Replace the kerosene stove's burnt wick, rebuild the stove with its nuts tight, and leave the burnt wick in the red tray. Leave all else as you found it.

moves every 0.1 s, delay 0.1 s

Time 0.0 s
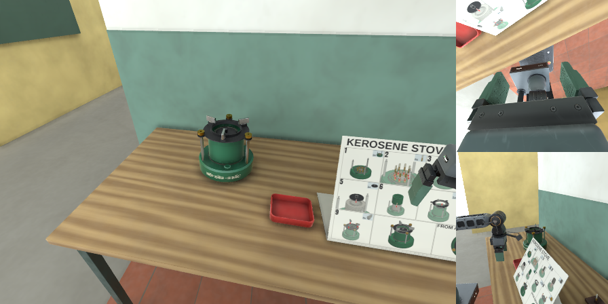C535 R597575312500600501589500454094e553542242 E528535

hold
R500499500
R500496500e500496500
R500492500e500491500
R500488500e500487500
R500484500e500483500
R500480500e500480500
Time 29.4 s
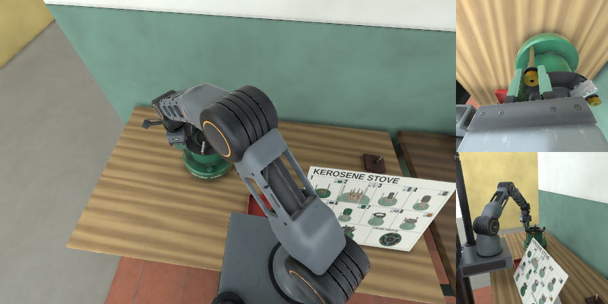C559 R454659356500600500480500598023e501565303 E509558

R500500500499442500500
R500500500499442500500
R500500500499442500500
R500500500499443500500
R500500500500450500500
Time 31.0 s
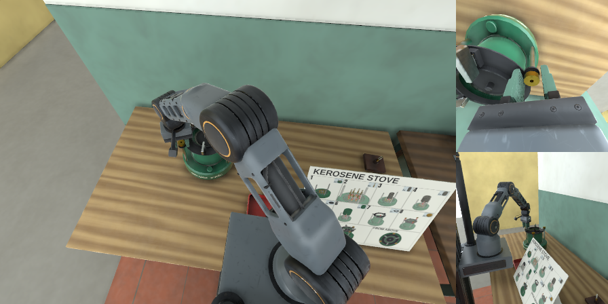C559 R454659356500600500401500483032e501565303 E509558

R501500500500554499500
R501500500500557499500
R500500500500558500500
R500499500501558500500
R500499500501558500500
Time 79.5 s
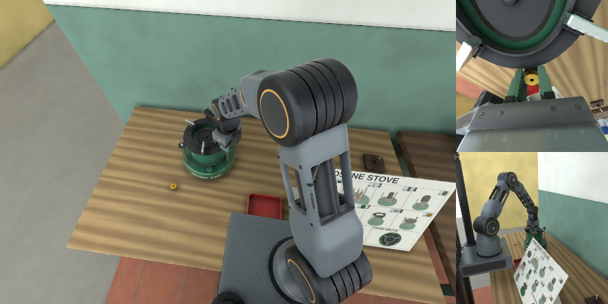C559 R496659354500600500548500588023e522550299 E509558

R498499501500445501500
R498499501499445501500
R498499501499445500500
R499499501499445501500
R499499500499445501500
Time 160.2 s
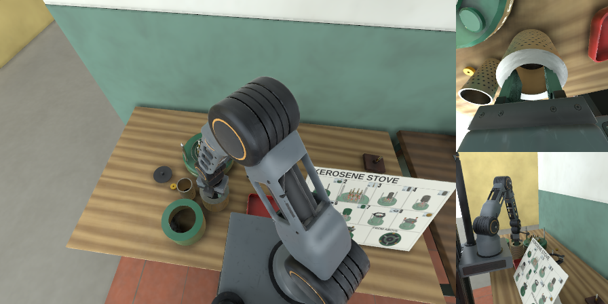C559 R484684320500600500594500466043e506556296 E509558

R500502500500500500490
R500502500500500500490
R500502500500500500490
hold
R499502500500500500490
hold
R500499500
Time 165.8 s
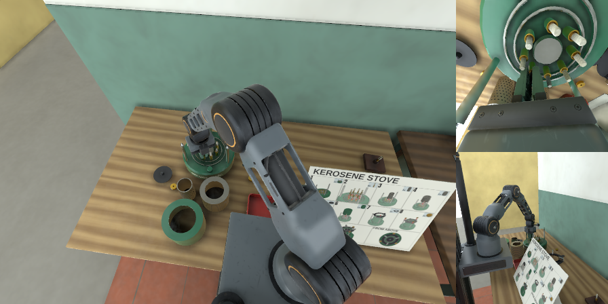C559 R471680358500600500590500543006e505571310 E509558

R500484500
R500475500
R500470501
R500474501
R500482500
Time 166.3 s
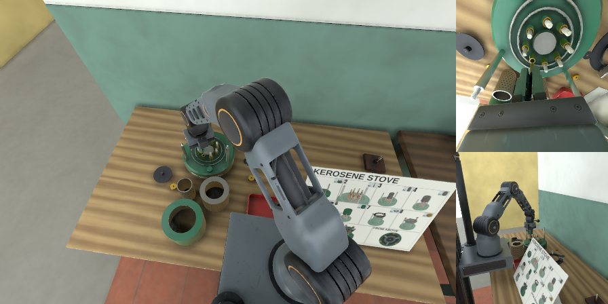C559 R471669359500600500590500543006e507565307 E509558

R500490500
hold
hold
hold
hold
R513496489497503498500
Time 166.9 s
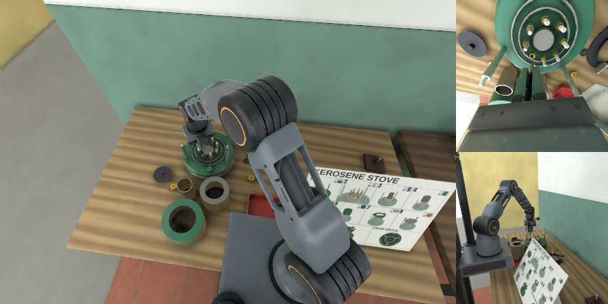C559 R471665358500600500590500543006e508562305 E509558

R527491478493505497500
R537489471490507496500
R542491466487508495500
R545495464486509495500
R545499463487509496500
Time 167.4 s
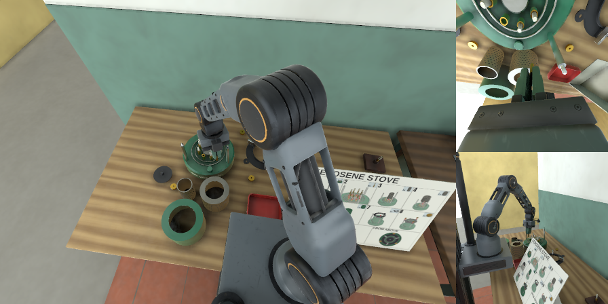C559 R488661345505598483595500532006e515555301 E509558

R545503464487508496500
R544508464486508496500
R543514464486509497500
R541519466486509497500
R538524468486508498500
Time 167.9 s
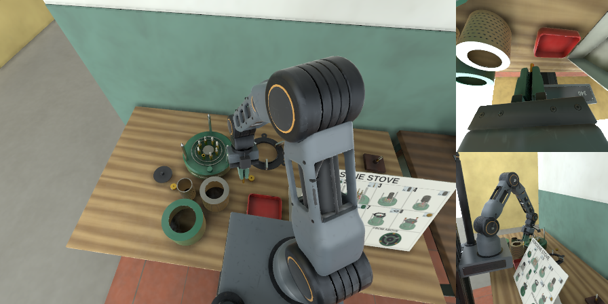C559 R514667323506589456599500514006e526552303 E509558

R536529469486508498500
R533534472487509498500
R529535475488508499500
R520529481490506500500
R512521488493504500500
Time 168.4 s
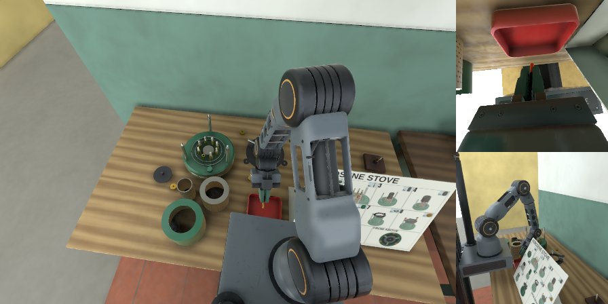C559 R530683310500577436600500500006e533563315 E509558

R506511495
R502503499
R500500500
hold
hold
R499511504
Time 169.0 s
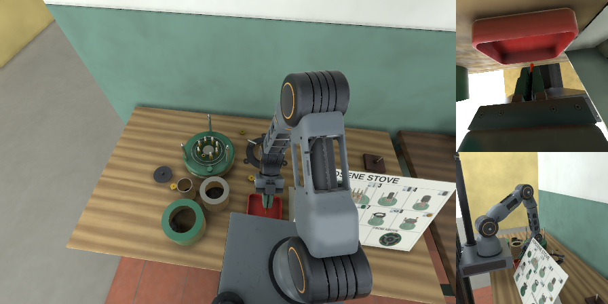C559 R532687308498574433600500498006e536569320 E509558

R498522507
R499522505
R500515501500501500500
R500508500
R500503500
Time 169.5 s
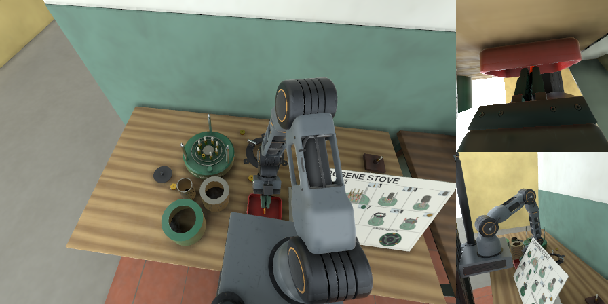C559 R532696310498574433600500497006e535577325 E509558

hold
hold
R500500500500500500518
hold
hold
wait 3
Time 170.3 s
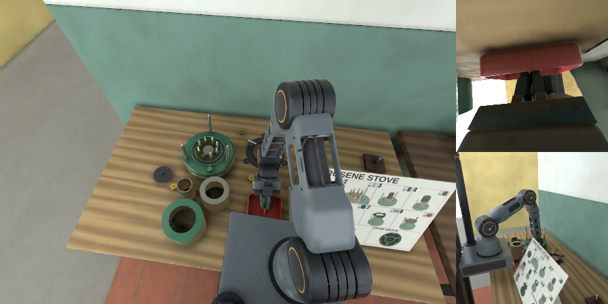C559 R532697310498574433600500497006e535578325 E509558

hold
hold
hold
hold
R500483500
R500465501
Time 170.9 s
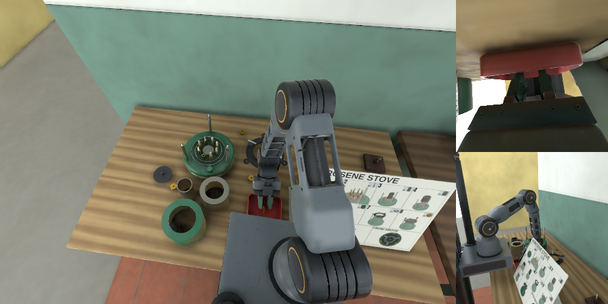C559 R532696310498574433600500497024e535577325 E509558

R500454501501499500500
R500448500502499500500
R501445500503499500500
R501445501504498500500
R503446506505498500500
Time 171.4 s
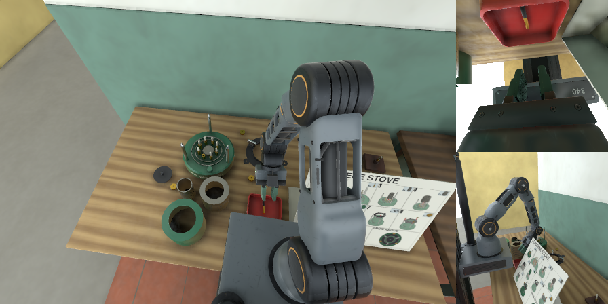C559 R532672310498577436600500498024e537556310 E509558

R505448511505498500500
R511454521505497500500
R517462532505497500500
R523474541505498500500
R527485545506498500500
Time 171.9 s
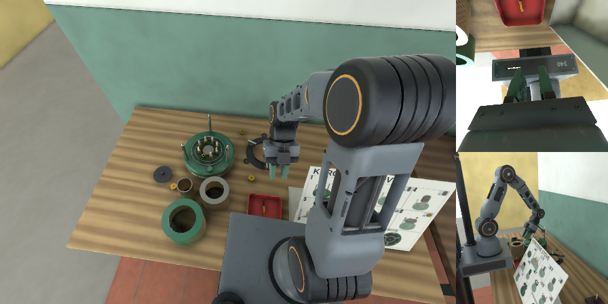C559 R537645319501583445600501503024e540542291 E509558

R531495546506497500500
R533502546506497500500
R536508544506498500500
R538512541506498500500
R539515538506497500500
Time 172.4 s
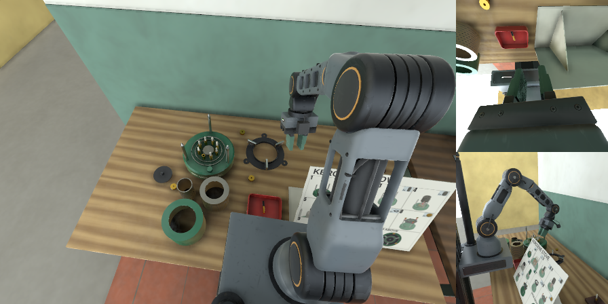C559 R553643344502589454600501506024e547548300 E509558

R541518535507497500500
R543520531507498500500
R546521528507498500500
R547522524507497500500
R548524520506497500500
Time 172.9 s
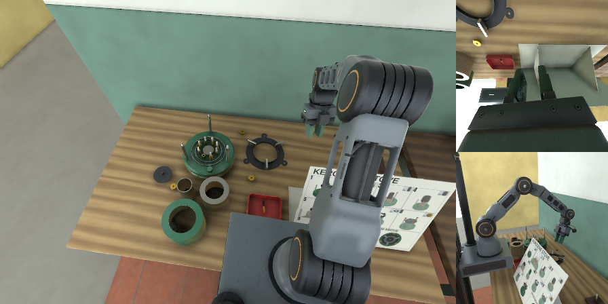C559 R576652362503594465599500510024e557559312 E509558

R549524515506498501500
R551524511507498501500
R552523507507497500500
R551522503507497500500
R552522499507497501500
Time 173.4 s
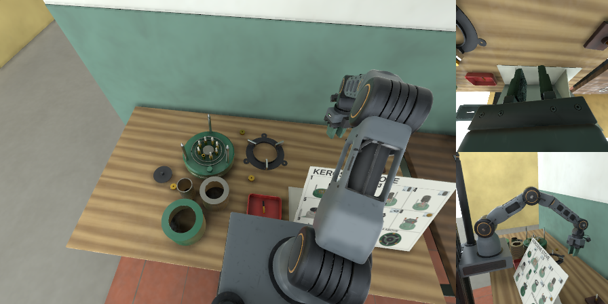C559 R603664370503597476599501515024e571572317 E509558

R552521496506498501500
R552520492506498500500
R552518489507497500500
R552516486507498501500
R551515483506498501500
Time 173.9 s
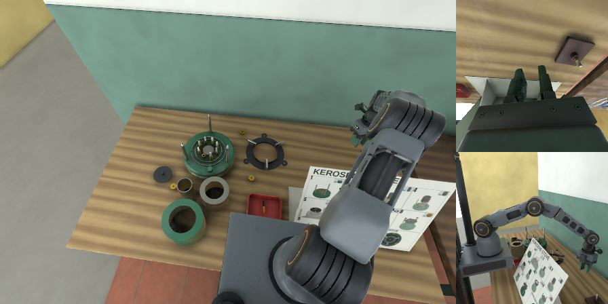C559 R634675367502599489598500520024e590586313 E509558

R550513481506498501500
R548510480506498501500
R538507483505498501500
R525504488503498500500
R512501494
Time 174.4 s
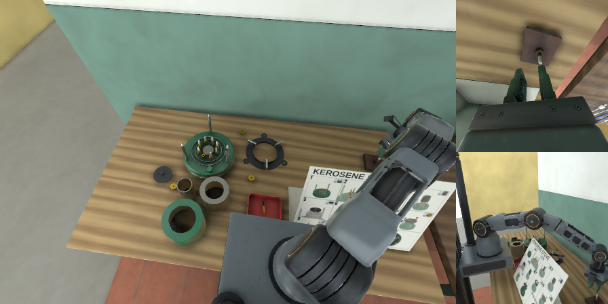C559 R658681357500600499597501524024e601597306 E509558

R504500498501500500500
hold
hold
hold
hold
R499496504
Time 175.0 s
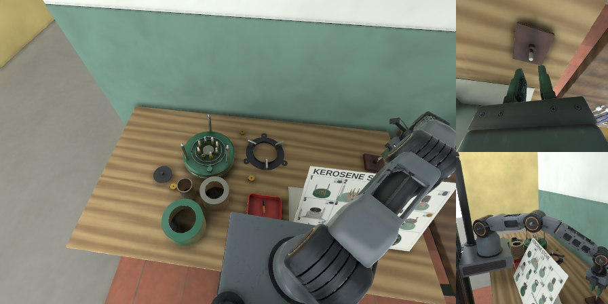C559 R660681356500600500597500524024e602598305 E509558

R498493509500499500500
R498499510
R498506507500499500500
R499505504
hold
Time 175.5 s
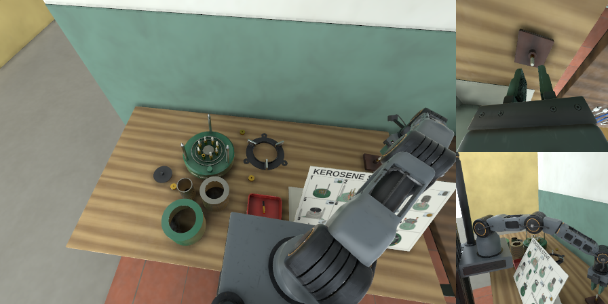C559 R659681360500600500597500526024e601601307 E509558

hold
hold
hold
R501512500
R501523500500499499500
R501524500
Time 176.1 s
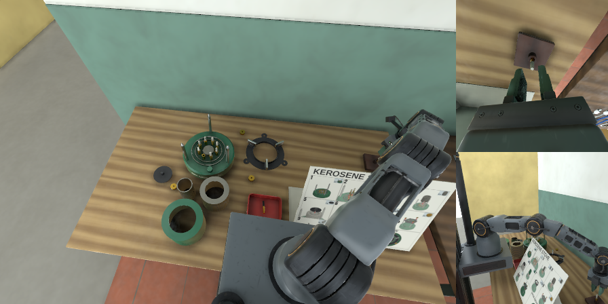C559 R659684360500600500597500526024e601603307 E509558

R501517500500500500500
R500510500
hold
hold
R500500500500500500476
R500500500
